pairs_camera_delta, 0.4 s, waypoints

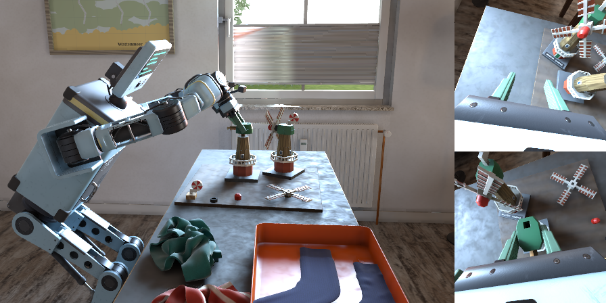R 64 -91 1753, 54 83 14, -16 26 -95, 43. L 40 -135 1965, 64 76 10, -14 25 -96, 60. Base. Camera 573, -1 -97 -26

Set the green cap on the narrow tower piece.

R: position x=+0 y=+14 z=+4 grip=-15 | L: position x=+0 y=+0 z=+0 | base forward=+0 left=+0 turn_left=+0.0
